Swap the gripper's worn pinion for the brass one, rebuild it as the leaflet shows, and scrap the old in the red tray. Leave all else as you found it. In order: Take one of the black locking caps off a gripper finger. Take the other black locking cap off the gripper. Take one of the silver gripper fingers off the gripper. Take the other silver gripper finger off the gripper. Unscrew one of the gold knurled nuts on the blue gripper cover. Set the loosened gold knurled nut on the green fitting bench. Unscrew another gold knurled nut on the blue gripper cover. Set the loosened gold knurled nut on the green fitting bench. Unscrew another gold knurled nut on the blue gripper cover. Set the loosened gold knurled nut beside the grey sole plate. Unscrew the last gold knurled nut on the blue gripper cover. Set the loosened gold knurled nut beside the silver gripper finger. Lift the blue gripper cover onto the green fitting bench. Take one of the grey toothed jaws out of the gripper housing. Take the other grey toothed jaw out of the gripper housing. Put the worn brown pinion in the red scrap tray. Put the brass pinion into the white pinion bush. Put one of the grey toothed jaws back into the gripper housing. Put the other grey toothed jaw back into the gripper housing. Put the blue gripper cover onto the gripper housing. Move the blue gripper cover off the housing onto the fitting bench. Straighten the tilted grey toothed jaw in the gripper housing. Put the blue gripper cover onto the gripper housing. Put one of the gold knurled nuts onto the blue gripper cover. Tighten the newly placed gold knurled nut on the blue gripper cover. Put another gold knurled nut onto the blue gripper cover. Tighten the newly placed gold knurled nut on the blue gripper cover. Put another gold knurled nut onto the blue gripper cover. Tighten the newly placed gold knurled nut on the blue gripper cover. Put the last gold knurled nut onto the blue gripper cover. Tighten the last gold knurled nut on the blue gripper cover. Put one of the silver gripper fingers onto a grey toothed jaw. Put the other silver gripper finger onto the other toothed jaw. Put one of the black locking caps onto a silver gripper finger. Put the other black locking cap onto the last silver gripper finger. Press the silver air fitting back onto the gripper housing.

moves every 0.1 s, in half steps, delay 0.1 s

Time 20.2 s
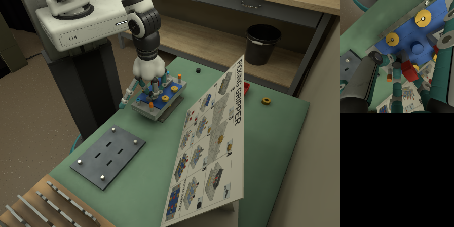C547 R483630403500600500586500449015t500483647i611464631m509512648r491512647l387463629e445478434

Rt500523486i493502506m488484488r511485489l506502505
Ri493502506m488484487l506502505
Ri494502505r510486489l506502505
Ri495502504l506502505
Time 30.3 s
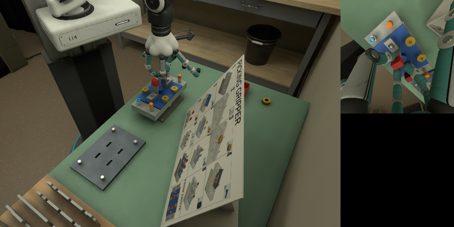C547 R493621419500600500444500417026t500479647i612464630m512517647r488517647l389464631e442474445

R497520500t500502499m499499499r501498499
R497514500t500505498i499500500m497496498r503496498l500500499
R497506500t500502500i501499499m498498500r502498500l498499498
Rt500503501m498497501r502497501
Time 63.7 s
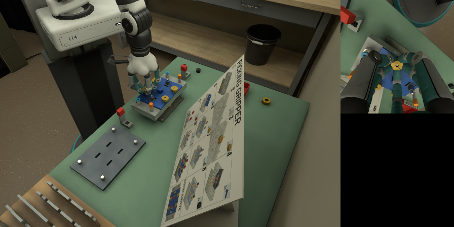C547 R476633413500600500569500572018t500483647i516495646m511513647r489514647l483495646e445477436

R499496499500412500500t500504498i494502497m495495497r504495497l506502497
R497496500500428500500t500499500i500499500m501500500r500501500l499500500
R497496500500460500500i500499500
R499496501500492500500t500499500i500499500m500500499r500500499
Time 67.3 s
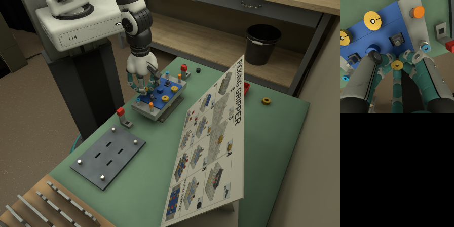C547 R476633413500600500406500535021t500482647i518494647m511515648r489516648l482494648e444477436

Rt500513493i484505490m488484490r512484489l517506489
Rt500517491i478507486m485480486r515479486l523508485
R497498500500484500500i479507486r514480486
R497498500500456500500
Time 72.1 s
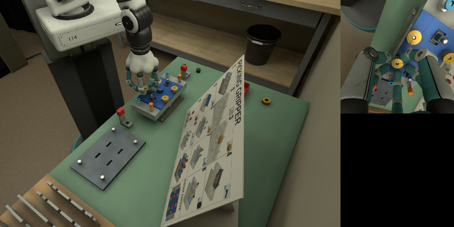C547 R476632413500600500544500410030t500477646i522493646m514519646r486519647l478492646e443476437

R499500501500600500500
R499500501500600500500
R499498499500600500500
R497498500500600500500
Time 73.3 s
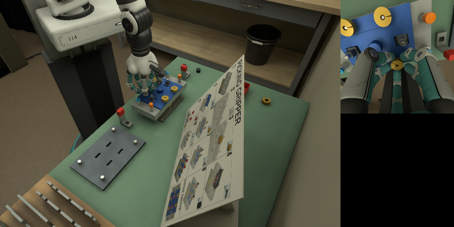C547 R476633413500600500402500518028t500478646i521493646m514519646r487517647l479493647e444476437

Rt500506500i495502500m496495500r501500500l506502500
Rt500501499i494502499l503501499
Rt500503498i495502498m497496498r504495497l505502497
R497500500500484500500t500509494i488504492m492489491r510486491l514504491
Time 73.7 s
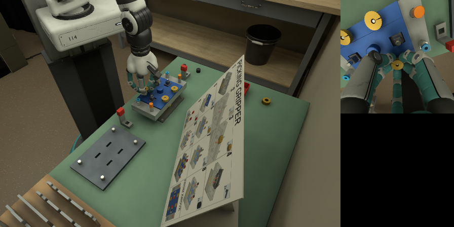C547 R476633413500600500406500535022t500482648i518494648m511516648r489516648l482495648e444476437

R497500500500456500500t500512493i484505490m490486489r512483489l518505489
R497498500500430500500t500512494r511485490
R497498500500410500500i485504491l516506490
R497498500501402499500t500513493i482504489m490485489r514485488l518508488
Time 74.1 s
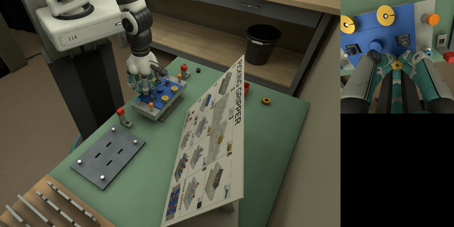C547 R476633413500600500401500513019t500482646i517495646m510514646r489513647l484494646e444477436

R497498500501400499500t500515492i480505488m489483488r515483487l520509487
R497498500500398500500t500516491i478505486m488482486r516482485l521509486
R497496500500398500500m487482487
R497496500500398500500
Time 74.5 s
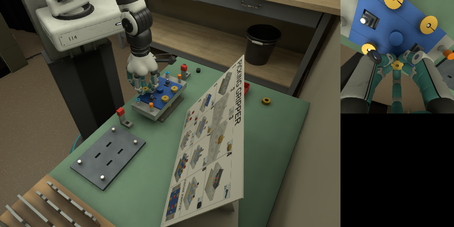C547 R476633413500600500425500434018t500482646i517495646m510514646r489513647l484494646e444477436

R497498500500400500500
R497496500501400499500
R497496500501398499500
R497498500500398500500
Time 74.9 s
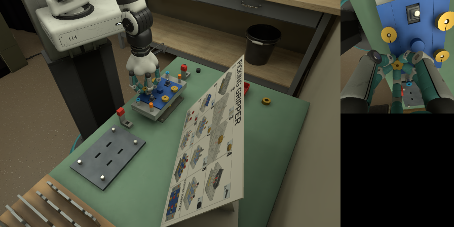C547 R476633413500600500493500400018t500483646i517495646m510514646r489513647l484495646e444476436

R497496500500398500500
R497496500500400500500i478504487r516483486
R497498500500400500500
R497496500500398500500
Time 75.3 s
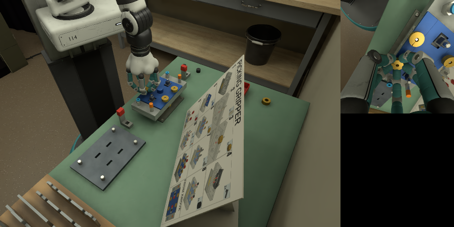C547 R476633413499600500565500424018t500483646i517495646m510514646r489513646l484495646e444476436

R497496500500398500500
R499498501500400500500
R499496501500400500500
R497496500500398500500
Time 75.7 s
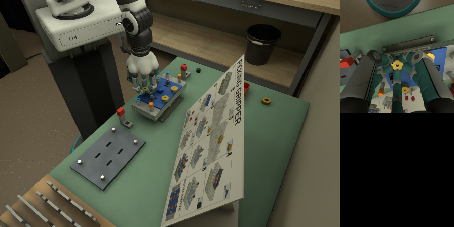C547 R476633413499600500600501492018t500483646i516494646m511514646r490514647l484495646e444476437

R497498500500398500500
R497496500501398499500
R497496500501398499500i478506486m484484486r514481486l521506487
R497496500500400500500i479508486r512480486l522504487
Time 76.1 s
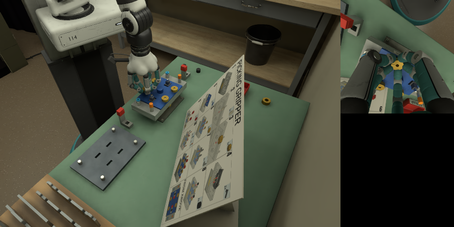C547 R476633413500600500576500565018t500483646i516493646m512513646r492515646l483497646e444476437

R497496500499406499500
R497496500499418499500i479509486m483485486l522503487
R497496500500444500500
R499496501500476500500
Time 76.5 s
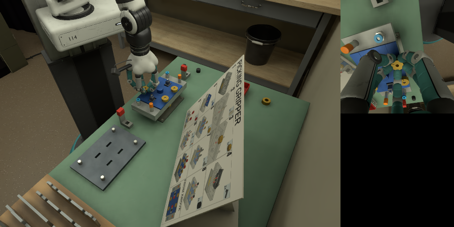C547 R476632413500600500515500599018t500483646i516493646m511513646r491514647l483496646e443476437

Rt500513493i482507489m485488489r511483489l519503489
Rt500511494i485506491m487490491r509486491l516502491
Ri485505491
R497494500i485503491m490488491r512487490l515505491
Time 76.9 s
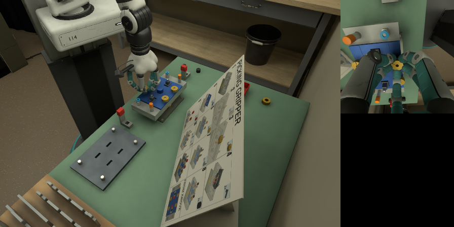C547 R476632413500600500505500600019t500482646i516495646m510514646r489513647l484494646e443476437

R497486500l515506491
R506478505500508500500
R520470514500524500500i484502492m491488492r514488491l515507491
R540468524500542500500
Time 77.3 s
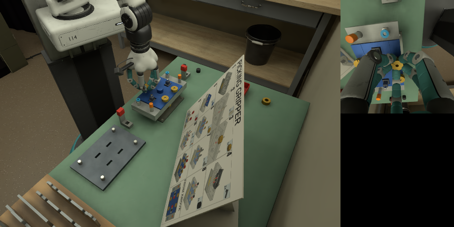C547 R476630413500600500506500600019t500482646i517496646m509515646r488513647l484493647e441475439

R559468534500560500500i483502491m491487491r514487489l516507490
R563470538500566500500t500514492i480503488m488484488r515483486l520507488
R529486516501530499500t500515491i478505486m486483486r516481484l522507486
R480506489501484499500i479506486r515481485
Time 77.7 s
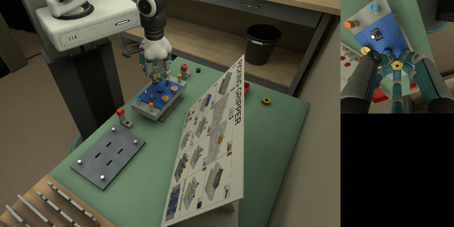C547 R487623419500600499541501591019t500482646i516494646m510514646r489514647l483495646e441473445

R454516476501462499500t500514492i481506488m486486488r514482487l521505488
R458514477501462499500i481507488m485486488l522504487
R497500500500500500500t500515491i480507487m485485487r514481485l523505486
R546480527499546501500t500514492i482507488m485486488r513482486l521504487
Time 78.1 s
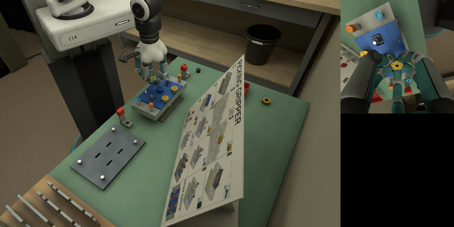C547 R483625417500600500528500596018t500483646i516493646m511513646r490514647l483496647e440474443

R571472542499570501500i481507488r514481486l522505487
R574472544500576500500t500515491i480507487m485485487r515481485l523505486
R575474543501578499500
R575486543501578499500
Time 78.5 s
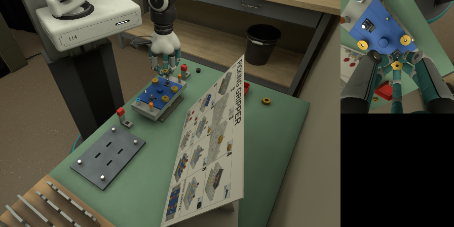C547 R496620425500600499568501574018t500483646i516495646m510514646r489514647l483495647e443474447

R575506543501578499500
R578522543501580499500
R578548543500580500500
R575572543500580500500
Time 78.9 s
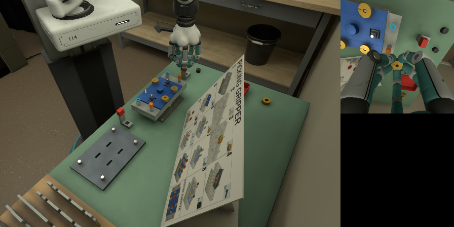C547 R514621435499600499598501522018t500483646i516495646m510514646r489514647l483495646e453478450

R575582543501580499500
R566574538500570497500
R520524514500526497500
R470470485500476497500
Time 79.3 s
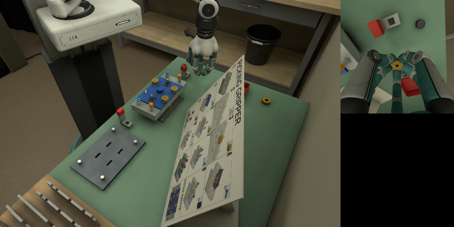C547 R531638444498600499593501464018t500483646i516495646m510514646r489514647l483495646e473491452

R438436467503446497500t499513493i483504490m487487490r513484488l520505488
R438434467501442499500t499511495i485504492m489489492r512486490l517505490
R489488495500490500500t499513493i483504490m488487490r514484488l520505488
R542550526499542501500t499515492i480505488m486485488r515482486l522506486
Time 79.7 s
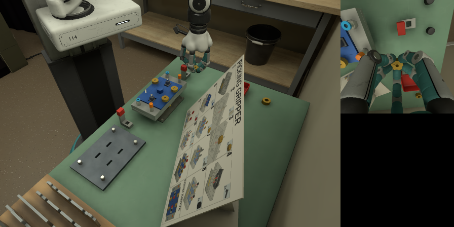C547 R523629440500600500599500489019t500482646i516495646m510514646r489514647l483495647e462483450

R565578536500562503500t499516491i479506487m486484487r515481485
R559574534500560500500t499516491
R539560523500544497500t499516491
R522546515500528497500
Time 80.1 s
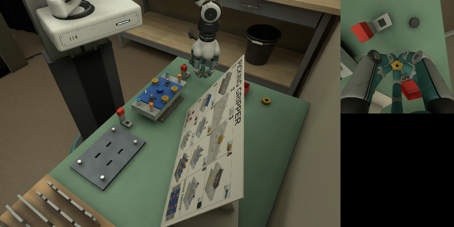C547 R531640444498600500592501462018t500482646i516494646m510514646r489513647l484495646e476494452

R509532505
R501520501501504499500t499512494i484504491m489488491r512486490l517505490
R497508500t500504498i494501497m496496497r504495497l506502497
R497500500t500499500i501500500m500501500r499500500l499500500
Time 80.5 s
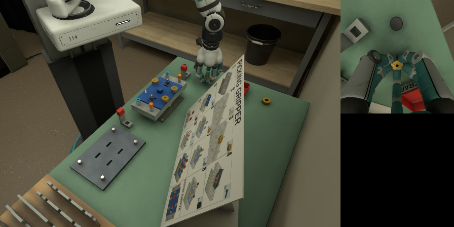C547 R536650447499600500584500446018t500482646i516494646m510514646r489513647l484495646e482501452

R497500500
Rt500499500m500501500r500501500
Ri500500499r500501500l499500500
Rt500497499i503499499m502502499r499502499l498499499
Rt500495499i505498499m503504499r497505499l494498499
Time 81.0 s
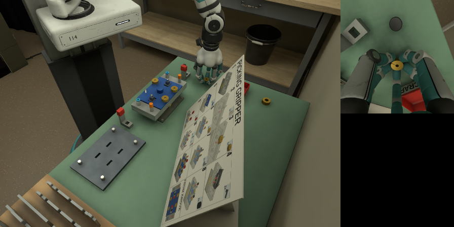C547 R536650447500600500584500446023t500480647i518494646m511516646r488515647l481494647e482501452

Rt500495500i506498500m504505500r497506499l495498500
Ri504499501m502503501r498504500
Rt500499500i501500501
Ri500500501
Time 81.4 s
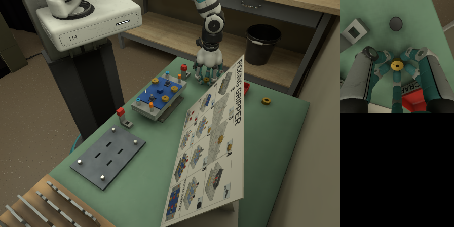C547 R536651447499600500584501446032t500476646i523492646m514519646r485519646l477493646e483501452

hold
Rr501500500
hold
R497496500
R497484500
R496470499500504500500r500499500l501500500
R483452486500530500500t500502499i496501498m498497498r502497498l504501498
R472444477500550500500t500506497i489503495m494491495r506491495l510503495
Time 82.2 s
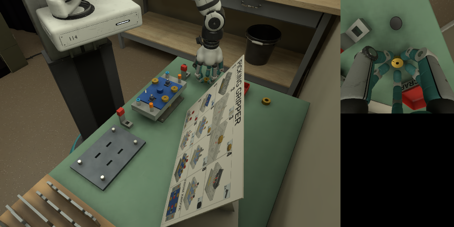C547 R536648447500600500584500445033t500475646i523492647m514520647r486520646l476492647e481499452

R483468486500528500500t500500501i499500500m499499500r500499500l501501500
R497498500499498501500t500504499i494502498m496495498r503495498l506502498
R497498500499502501500t500508497i489504495m493491495r506491495l511504495
R486480489500526500500t500498501i505499502m503504502r498504502l496499502
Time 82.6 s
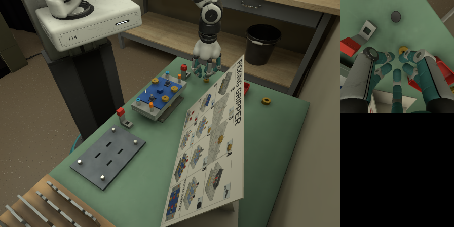C547 R533640444500600500570500429024t500478645i518494644m511515644r489516644l482494644e476494451

R465456470499560499500i508498503
R450438453499588499500t500493503
R446438449500600500500m503504502r497504502l495498502
R445448451500602500500
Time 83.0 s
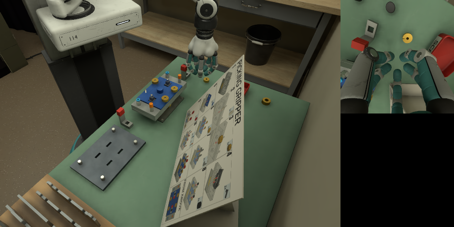C547 R527632438500600500536500407029t500477646i521493646m513518646r487518646l479493646e468487449

R446464452500602500500
R449478455500596500500
R465490470499562501500
R481496482499534501500
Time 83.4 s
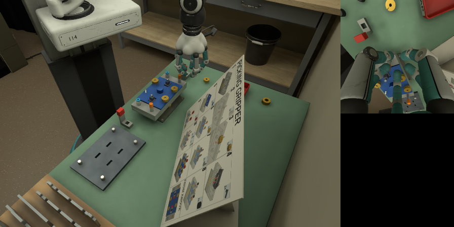C547 R515624427500600500460500408032t500476646i523493646m514519647r486519646l478493647e457480445

R472500477500552500500
R456502462500582500500
R453504456500586500500
R458506463500574500500
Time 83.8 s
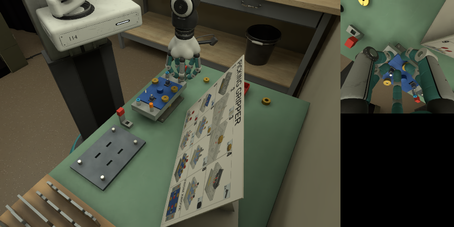C547 R510624422500600500430500428032t500476646i523493646m514519647r486519646l478493647e454479443

R471506475499552501500
R481504485499532501500
R490500493500514500500
R496498499500504500500
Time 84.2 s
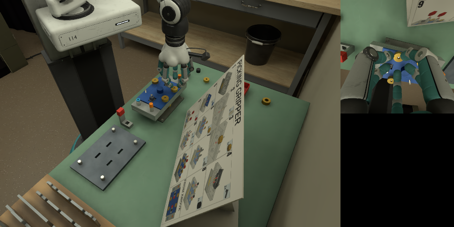C547 R503626414500600500404500472032t500476646i523493646m514519647r486519646l478493647e452479440

R497498500
hold
R497500500
R497508500
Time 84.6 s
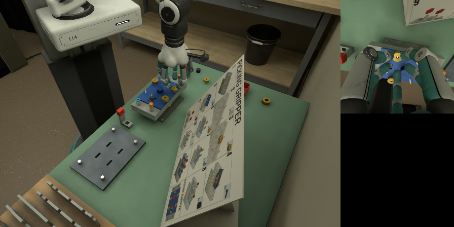C547 R502626414500600501403500474032t500476646i523493646m514519647r486519646l478493647e452479440

R497516500
R497524500
R497528500
R497524500
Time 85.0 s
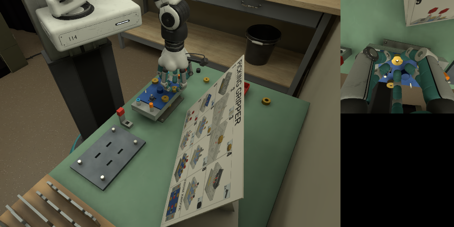C547 R502631414499600501403500474032t500476646i523493646m514519647r486519646l478493647e454481438

R497514500t500501500i499500500m499498500r501499500l502501500
R496506502t500505500i496501500m497496500r502496500l505502500
hold
Rt500505500i496501500m497496500r503496500l505502500
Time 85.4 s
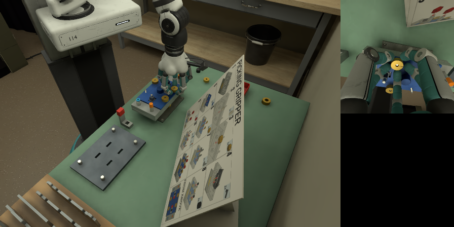C547 R502634414500600501403500474029t500477646i522493646m513518647r487519647l479493647e457483437

Rt500505500i495501500m497495500r503496500l505502500
Rt500499500i495501500m497495500r503496500l501500500
Rt500501499i499500499m498498498r501499499l503501498
Rt500507496i491503495m494491494r506492495l511503494
Rt500514493i484506490m489485489r510486490l519506489
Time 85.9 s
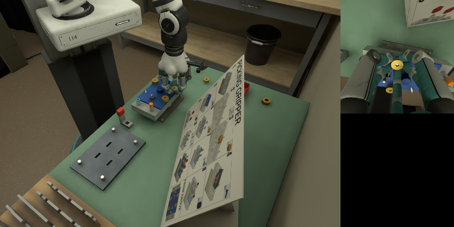C547 R502634414500600500404500474021t500480647i518494648m511515648r489515647l482494648e457483437

Rt500515492i481507488m488484488r511485488l521507487
Rm488483488r511485489
Rr511485489l521505488
Rt500514492m488483487
Ri481507488m488482487r511484488l521504487
Rt500515492l522505487
Rr511483488
Ri480508487m488481486l523505486
Rt500515491r512483487
hold
R499496501
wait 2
R497496500499470499500
R497496500499438499500
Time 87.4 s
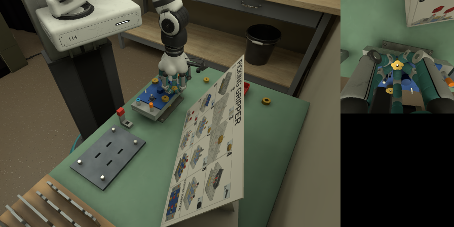C547 R502634414500600501404500474018t500483646i517494646m510514646r490514646l484496647e457483437

R497494500500418500500
R497494500500406500500
R499496501500400500500
R499496501500398500500
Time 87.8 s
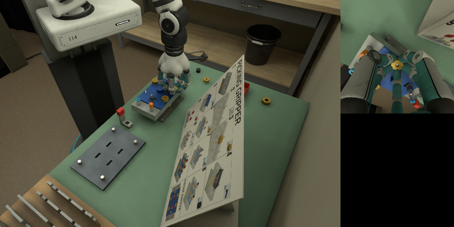C547 R502634414500600500435500424018t500482646i517495646m510514646r490513646l484495647e457483437

R499494501501398499500
R499494501501398499500
R499496501500400500500
R499496501500400500500
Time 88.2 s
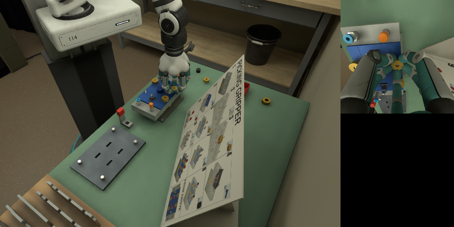C547 R502634414500600500507500400018t500483646i517495646m509514646r490513646l484495647e457483437

R499494501500398500500i480506487m489480486l523504486
R497494500500398500500
R496496502501400499500
R497496503501400499500
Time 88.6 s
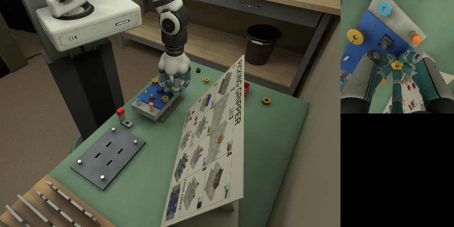C547 R502634414499600500575500434018t500482646i517495646m509514646r490513646l484495647e457483437

R497494503500398500500
R496494502500398500500
R496496502500400500500
R496494502500400500500m490479486l523505485
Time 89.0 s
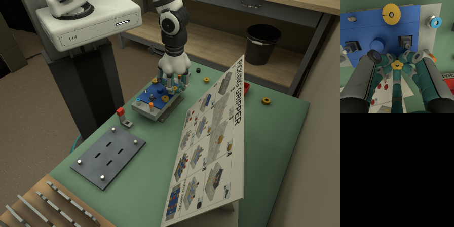C547 R502634414500600500600500506018t500482646i517495646m509514646r490513646l484495647e457483437

R496494502500398500500
R496496502500398500500
R496494502500398500500
R496494502500400500500
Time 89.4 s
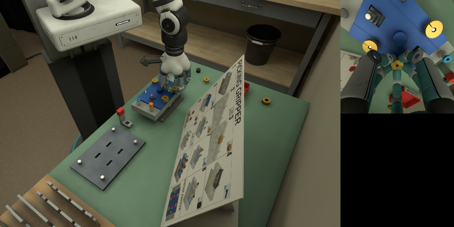C547 R502634414500600500566500575018t500482646i517494646m510514646r490513646l484495647e457482437

R496496502500400500500
R497494500500398500500
R497494500500400500500t500512494i484505491m492484490r510488491l518504490
R497494500500412500500t500504498i494502497m497494497r503496497l506501497
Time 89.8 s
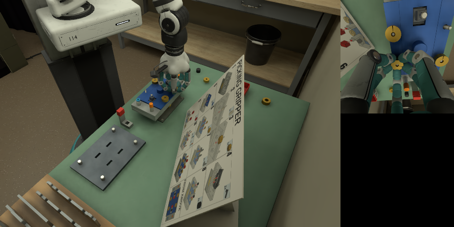C547 R502634414500600500495500600018t500482646i517494646m510514646r490513646l484495647e457482437

R497494500500430500500t500499500i501500500m500501500r499500500l499500500
R497494500500460500500r499500500
R497494500500492500500t500499500m501500500r500501500
R497492500500528500500i500500499m501500499r500501499l500500499
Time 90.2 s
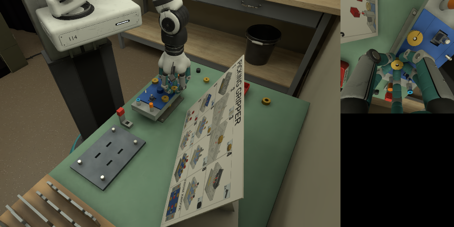C547 R502633414500600500447500585021t500481647i518494647m510515647r489514646l482494647e457482437

R497492500500558500500t500497499i502499499m502502499r499502499l498499499
R497494500500582500500i503499499m502502499r498502499l497499499
R497496500500596500500t500498500i503499500
R497496500500600500500m502502500r499502500l497499500
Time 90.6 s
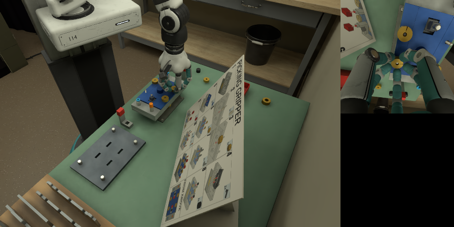C547 R502632414500600500483500598026t500478646i520493645m512517646r488516645l480494646e456482438

R497498500500600500500i501500501r499502501
R496498502500600500500t500499500
R497498500500602500500
R497498500500602500500
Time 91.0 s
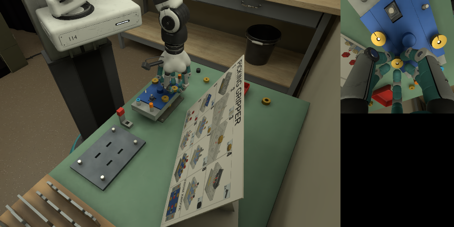C547 R502632414500600500556500583029t500477646i522493646m514519646r486518646l478493646e456482438

R497500500500600500500
R497498500500600500500
R497498500500602500500
R499498501499602499500
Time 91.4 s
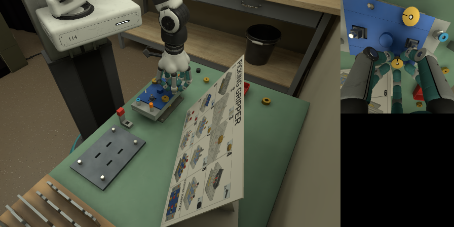C547 R502632414500600500596500529030t500476646i522493646m514519646r486518646l477493646e456482437

R499498501500600500500
R496498502500600500500
R497498500500602500500
R497498500500602500500
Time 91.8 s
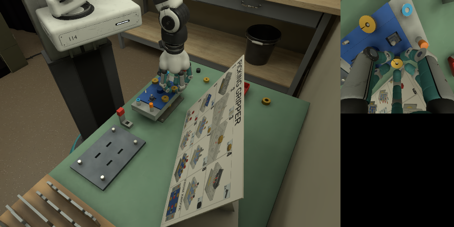C547 R502632414500600500583500444030t500476646i522493646m514519646r486518646l477493646e456482438

R497498500500600500500
R497498500500600500500
R497498500500600500500
R497500500499602499500
